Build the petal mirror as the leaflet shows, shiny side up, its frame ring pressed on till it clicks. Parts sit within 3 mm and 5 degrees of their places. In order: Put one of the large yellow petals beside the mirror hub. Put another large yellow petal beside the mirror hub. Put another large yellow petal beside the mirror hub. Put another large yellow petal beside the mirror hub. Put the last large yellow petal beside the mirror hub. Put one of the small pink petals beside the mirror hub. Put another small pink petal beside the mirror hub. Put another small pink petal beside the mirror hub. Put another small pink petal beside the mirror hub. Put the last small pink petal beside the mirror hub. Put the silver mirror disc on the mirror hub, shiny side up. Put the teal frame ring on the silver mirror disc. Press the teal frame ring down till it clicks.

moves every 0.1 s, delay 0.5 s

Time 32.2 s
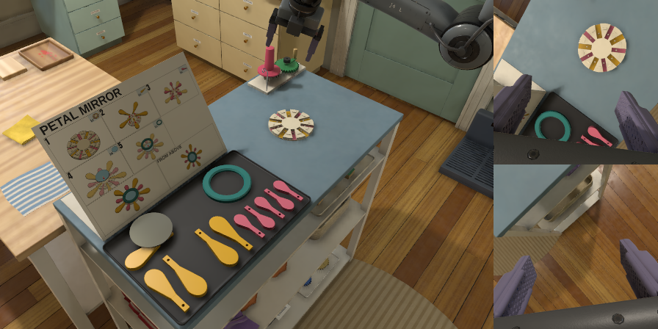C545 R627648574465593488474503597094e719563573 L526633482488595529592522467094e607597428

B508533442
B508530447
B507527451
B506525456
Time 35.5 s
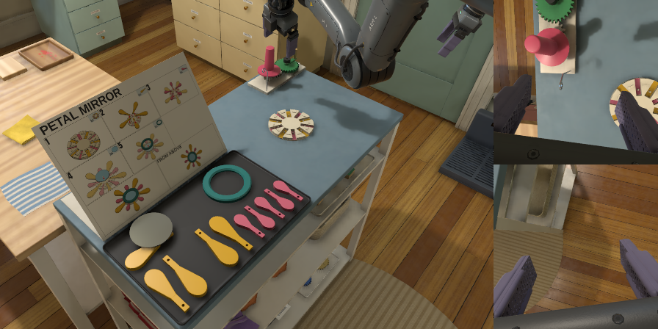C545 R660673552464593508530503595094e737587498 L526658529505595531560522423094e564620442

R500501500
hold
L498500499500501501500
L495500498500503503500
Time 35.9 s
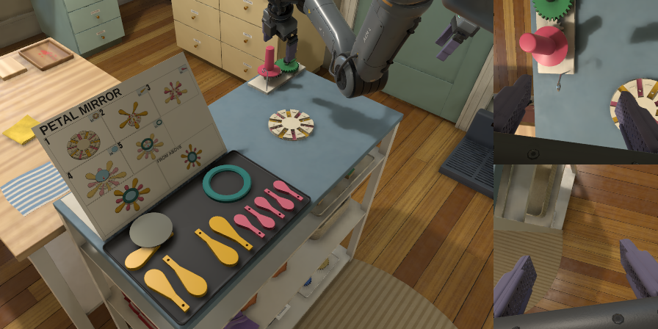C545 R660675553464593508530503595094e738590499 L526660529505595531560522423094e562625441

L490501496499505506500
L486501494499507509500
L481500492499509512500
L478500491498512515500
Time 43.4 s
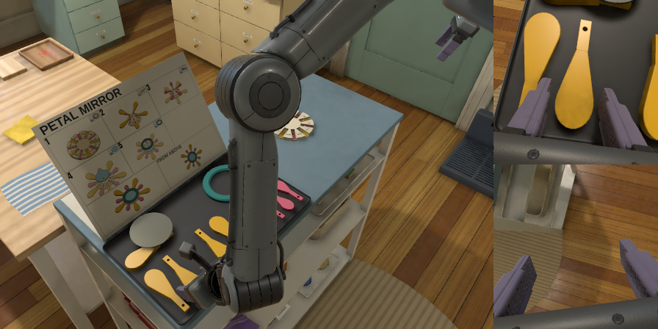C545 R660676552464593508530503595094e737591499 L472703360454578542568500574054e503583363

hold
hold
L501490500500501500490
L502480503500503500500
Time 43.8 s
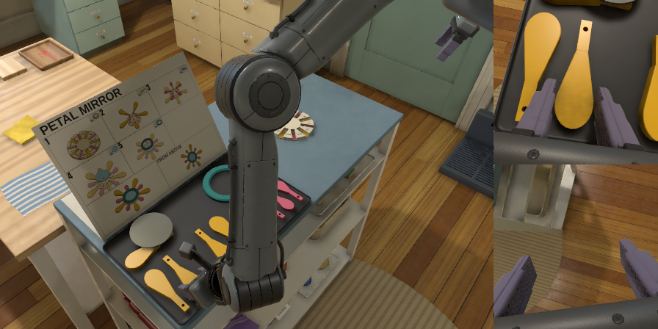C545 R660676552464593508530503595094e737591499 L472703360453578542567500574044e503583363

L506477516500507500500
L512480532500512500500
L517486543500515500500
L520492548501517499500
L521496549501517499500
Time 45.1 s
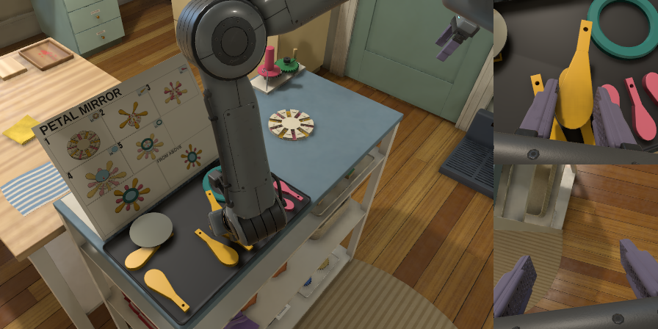C545 R660676552464593508530503595094e737591499 L487692397476578558593501537041e492566370

L521499548500516500500
L521499547500516500500
L521500546500516499500
L520500546500517500500
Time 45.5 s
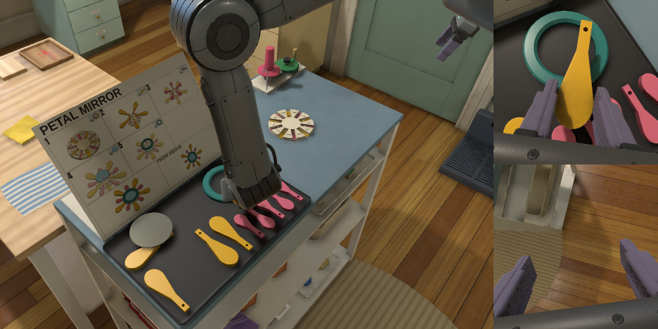C545 R660676552464593508530503595094e737591499 L497692418491578562599501513041e490564373

L521500547500517500500
L521501547500516499500e498516519
L521503546500516500500
L518506541500515500500
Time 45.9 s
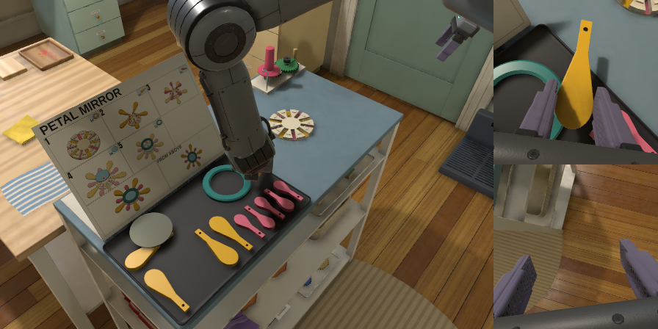C545 R660676552464593508530503595094e737591499 L505692437505578562600501491041e488565376

L515509533500512500500
L510510522500509500500
L506511512500506500500
L502507504
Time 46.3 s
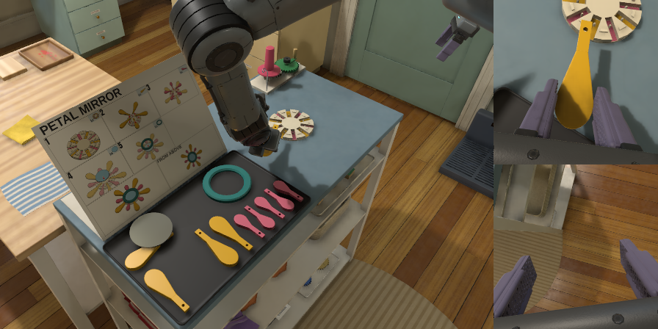C545 R660676552464593508530503595094e737591499 L516693460523578558593500463041e488571382

hold
hold
hold
L496503493
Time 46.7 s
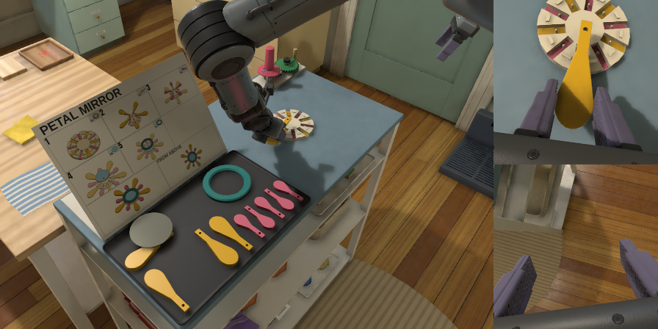C545 R660676553464593508530503595094e737591499 L522696472532578554586501449041e489580391

L492506487
L492508488
L496509493
L499508497
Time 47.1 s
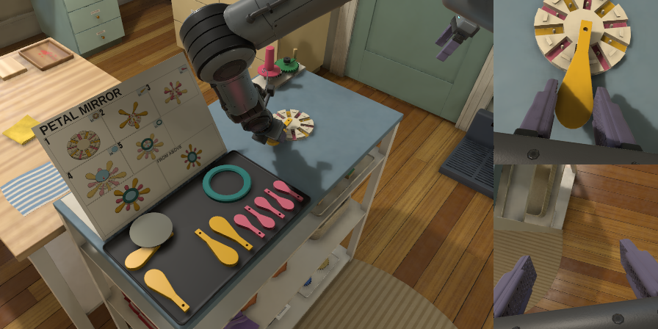C545 R660676552464593508530503595094e737591499 L522698473533578553585501447041e489582393

L500506499499500500500
L499504501
L499504501
L500504501
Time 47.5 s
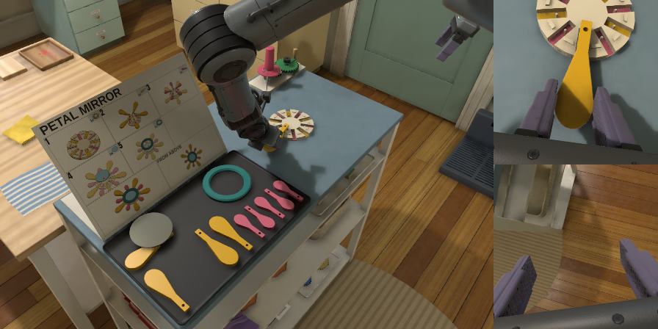C545 R660676552464593508530503595094e737591499 L519701469533578553585501447041e489582392

L501504500500500500514
hold
hold
hold
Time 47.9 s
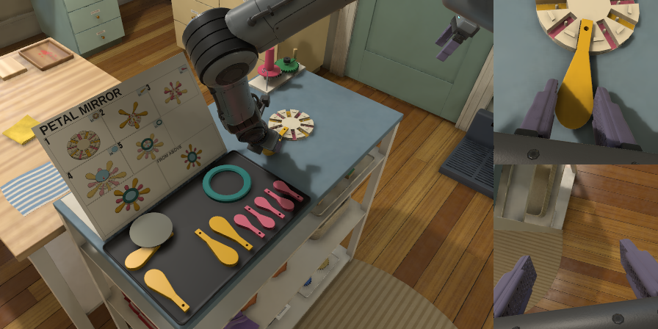C545 R660676552464593508530503595094e737591499 L519703469533578553585500447041e490583392

hold
hold
L499489499500499500500
L496478495500497500500
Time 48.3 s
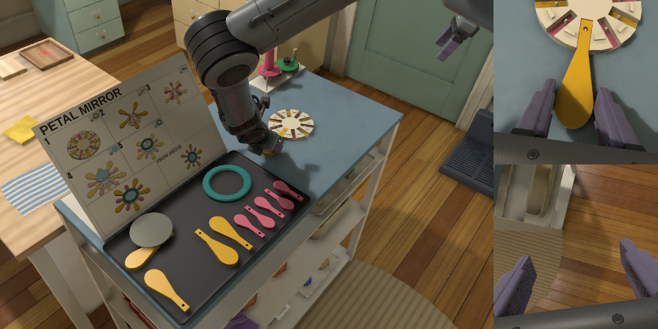C545 R660676552464593508530503595094e737591499 L519704469533578553585500447052e490584393

L487476481501491500500
L479481467501486499500
L474488457500484499500
L470493455501482500500
L470497453501482500500
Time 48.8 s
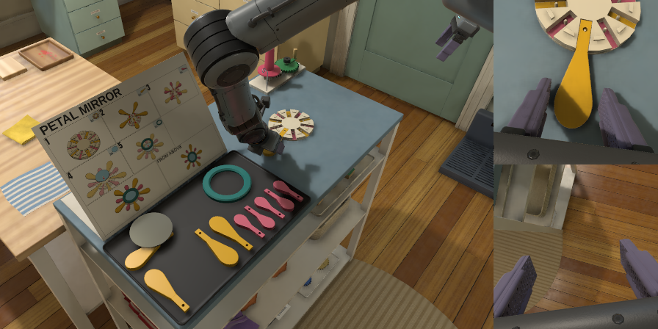C545 R661676553464593508530503595094e737591499 L519703469533578553585500448054e490583392

L471499452501483500500
L470500453501482500500
L470501453500482500500
L470501453500483500500
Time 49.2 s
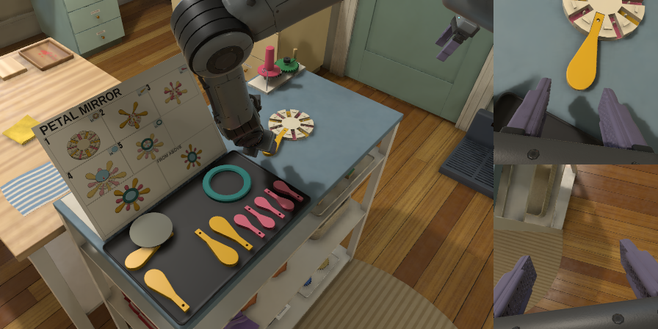C545 R660676552464593508530503595094e737591499 L511694456523578558593500464054e488571383

L469500452501483500500
L470500452501482500500
L471501452500482501500
L470501452500482501500
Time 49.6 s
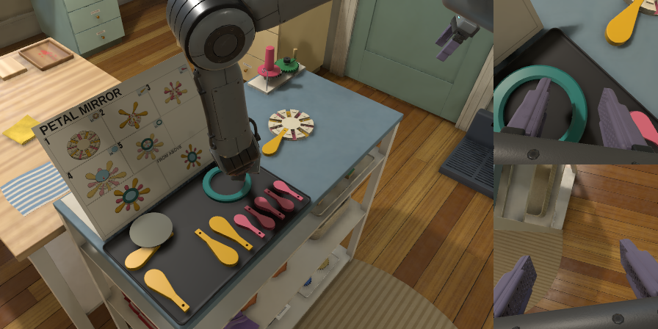C545 R660676552464593508530503595094e737591499 L497693435506577563600500491054e488565376

L469500452501482500500
L470500451501482500500
L471500451500483501500
L470500451500483501500
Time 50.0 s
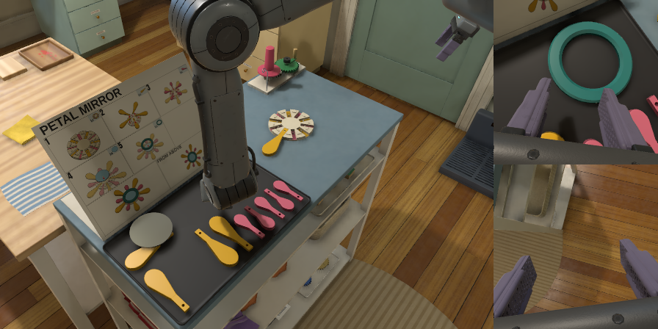C545 R660676552464593508530503595094e737591499 L484693414489577563598499518054e490565373

L470501452500482501500
L473502455500483501500e509514495
L476502460500486501500
L482502471500489501500
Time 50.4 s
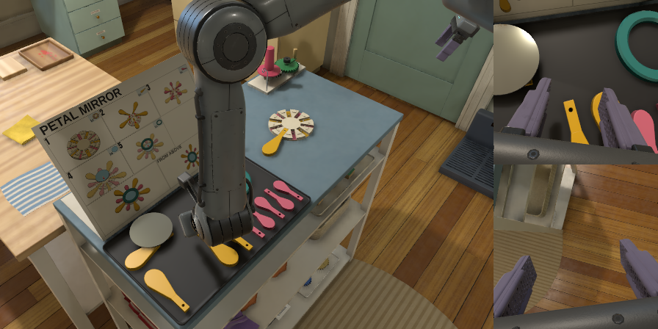C545 R660676552464593508530503595094e737591499 L470693392473577558590499544054e492568370

L489503480500492500500
L494502491
hold
hold
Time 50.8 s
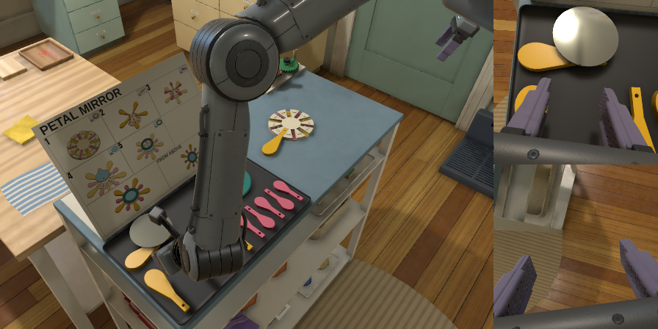C545 R660676552464593508530503595094e737591499 L457693371458576549576499565054e496574367

hold
L497505503
L494509505499500500500
L495512506
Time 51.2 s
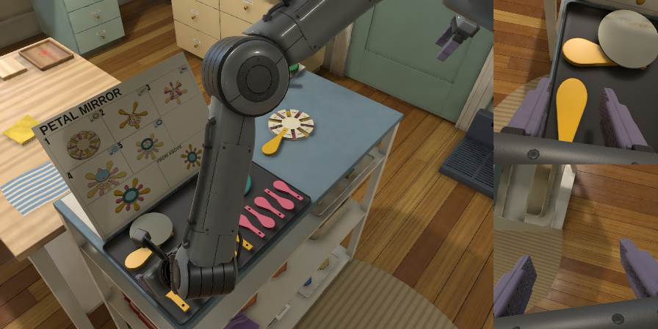C545 R660676552464593508530503595094e737591499 L451694362453576545568499574054e499577365

L497514503
L499514501
L500511500
L500506500
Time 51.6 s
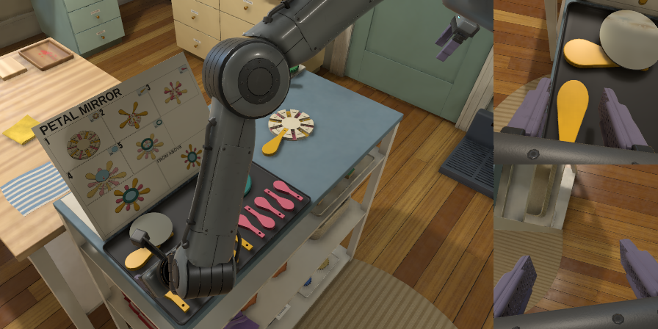C545 R660676552464593508530503595094e737591499 L450696363452576544568499574054e499578365

hold
hold
L500499500500500500479
hold
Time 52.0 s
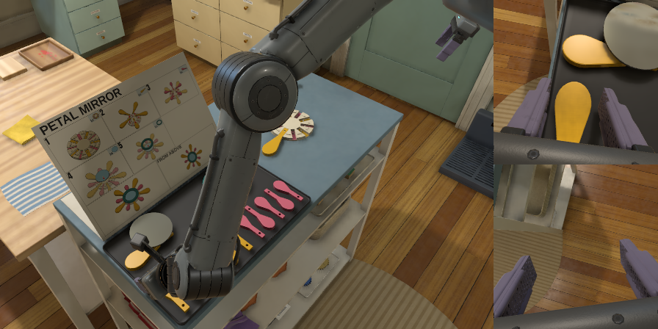C545 R660676552464593508530503595094e737591499 L449701364453576544568500574054e502584365

L500500500
hold
hold
hold
hold
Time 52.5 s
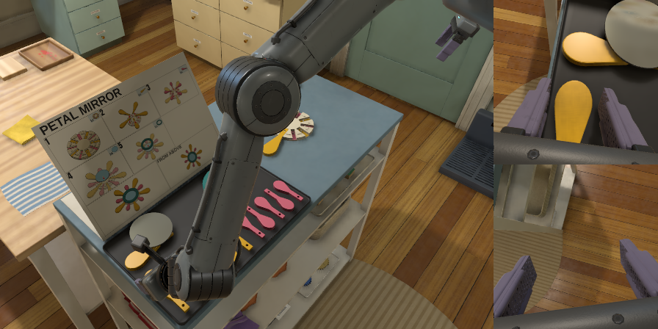C545 R660676552464593508530503595094e737591499 L449702364452576544568500574054e503585365

L500500500500500500490
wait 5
L500490501
L502479504500502500500
L509477517500509500500
L520483532500515500500
L527490542500518500500
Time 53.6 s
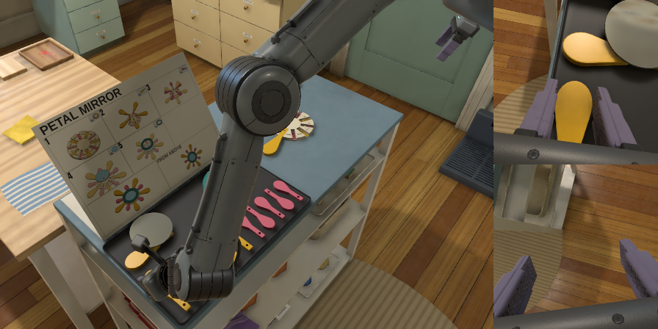C545 R660676552464593508530503595094e737591499 L449702364452576544568500574041e503585365

L528494544500519500500
L529497545501519500500
L529499545501519499500
L529500545500519499500
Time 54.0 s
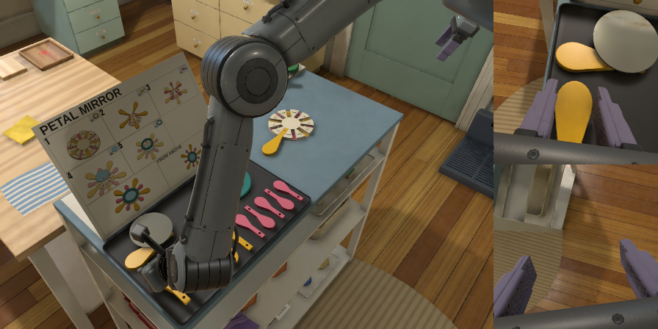C545 R660676552464593508530503595094e737591499 L451695367455576546572500570041e498577366

L529500545500519500500
L529500545500519500500
L529500544500519499500
L529500544500519499500
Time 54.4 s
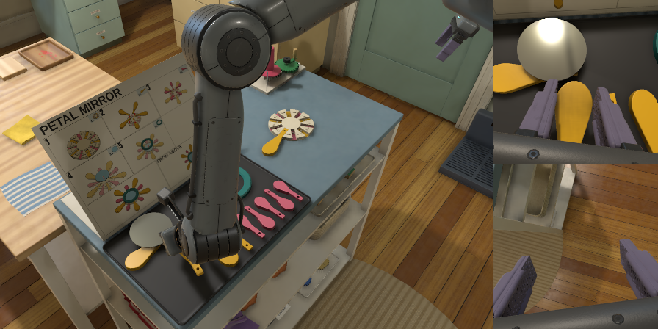C545 R660676552464593508530503595094e737591499 L463692386468576557588501548041e493569370

L529500543500518500500
L529500543500518500500
L529500543500519499500
L529499543500519499500
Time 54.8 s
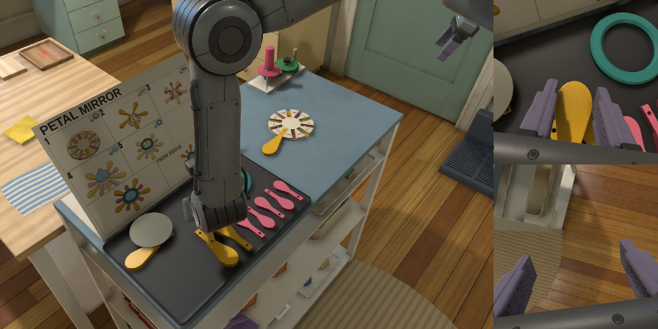C545 R660676552464593508530503595094e737591499 L477692406486576563598501521041e490565373

L529500543499518500500
L529500543500518500500
L529500542500519500500
L529499541499519500500
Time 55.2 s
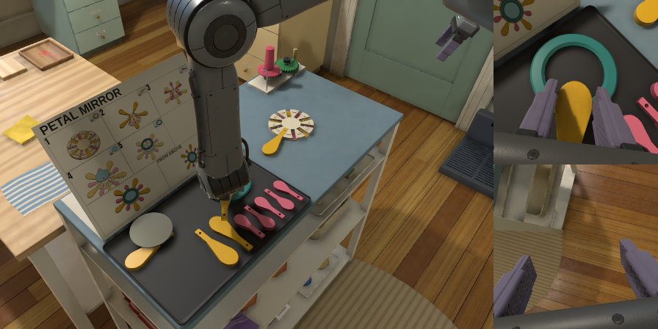C545 R660676552464593508530503595094e737591499 L490692425504576565600501493041e488563375

L528499541499518500500
L528500541500518500500e498518525
L528500542500519499500
L528500542500519500500
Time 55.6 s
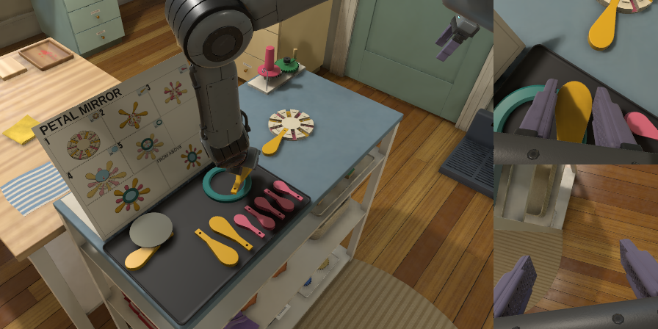C545 R660676552464593508530503595094e737591499 L503692445523576561594501465041e487566379

L528500541500518500500
L528501540499518500500
L527502540499518500500
L525504537500517500500
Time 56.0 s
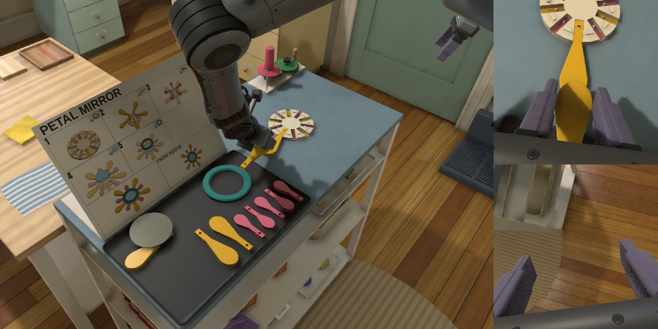C545 R660676552464593508530503595094e737591499 L516692463539576552580501440041e487573387

L522506532500515500500
L515508522500511501500
L508509513500507501500
L503506504
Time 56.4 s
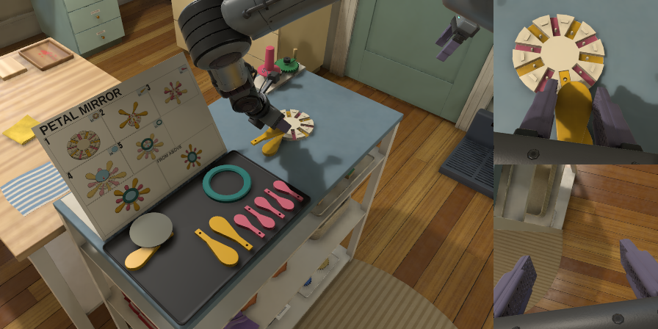C545 R660676552464593508530503595094e737591499 L527692479551576541562500422041e488582403

hold
L500500500500500500500
hold
L501500501
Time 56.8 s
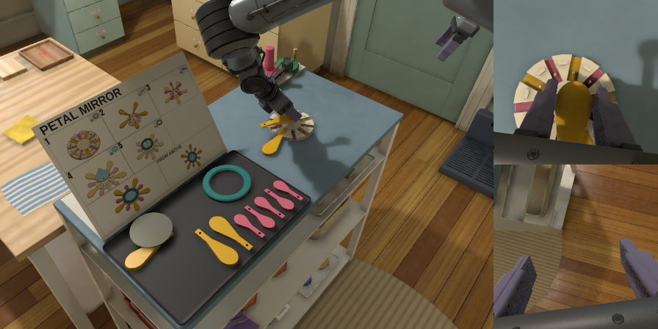C545 R660676553465593508530503595094e737591499 L538695495560576526540500408041e492589422

L506500503
L514500506
L522500509500501500500
L527501511
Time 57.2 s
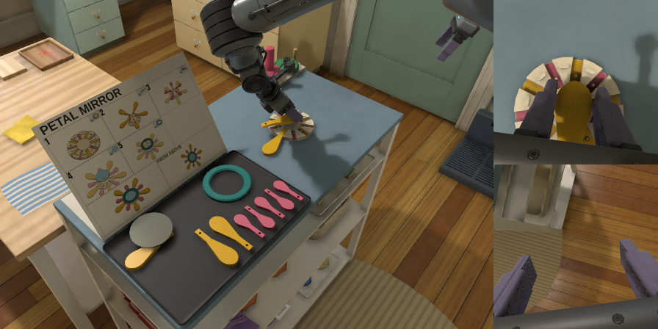C545 R660676552464593508530503595094e737591499 L539696496560576524537500407041e494590425

L531501513
L534501513500501500500
L534501514
L532502513
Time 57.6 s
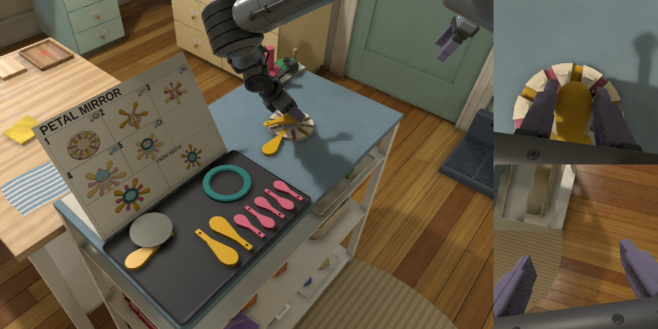C545 R660676552464593508530503595094e737591499 L542696498560576524537500407041e494591426

L527503511
L521505508500501500500
L513507505
L506507503
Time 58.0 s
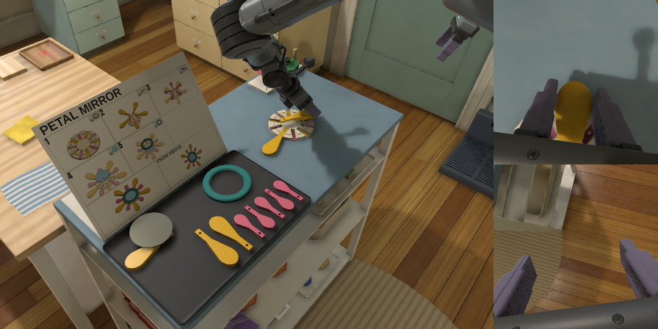C545 R660676552464593508530503595094e737591499 L555697503560576523536500407041e498595431

L502507501
L500505500
L500504499
L500504499
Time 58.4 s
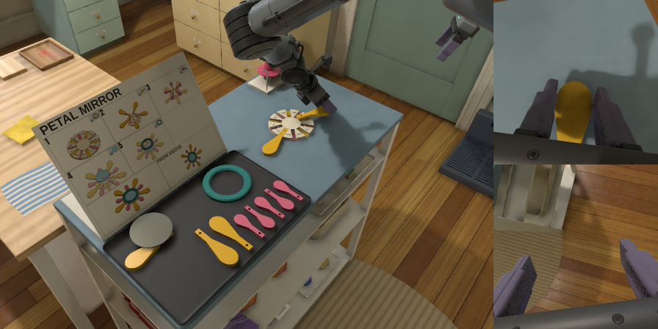C545 R660676552464593508530503595094e737591499 L567698508561576523535500406041e504599437

L500504500
L500504501500500499513
hold
hold
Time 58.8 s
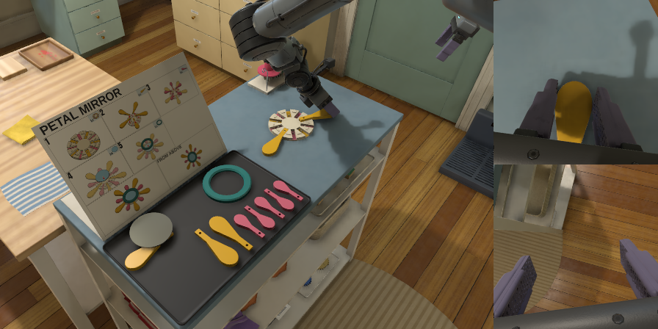C545 R660676552464593508530503595094e737591499 L569701508561576522534500406041e506600438

hold
hold
hold
L499489499500499501500
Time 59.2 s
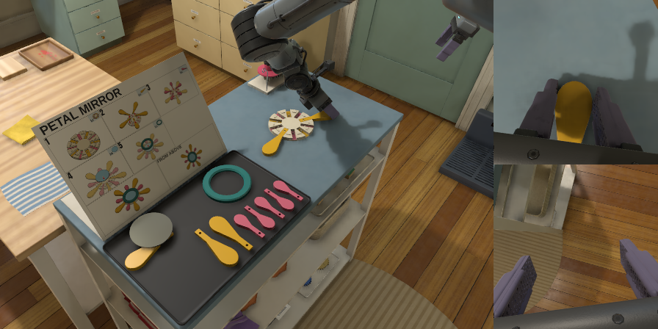C545 R660676552464593508530503595094e737591499 L569703508561576522534500406041e507601439

L497480495500496501500
L489480483500490500500
L482486470500485500500
L478492462499483500500
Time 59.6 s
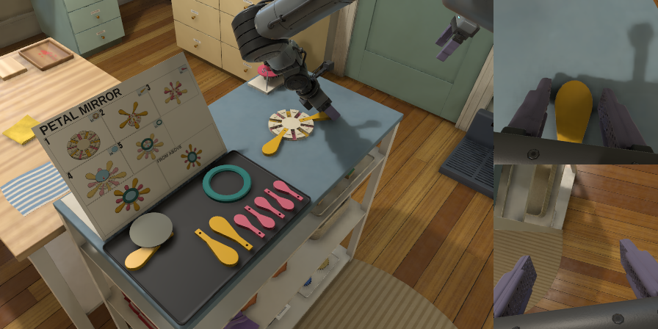C545 R660676552464593508530503595094e737591499 L569703508561576522534500406054e507601439

L477495461500482500500
L476498460500481500500
L476500459500481500500
L476500459500482500500
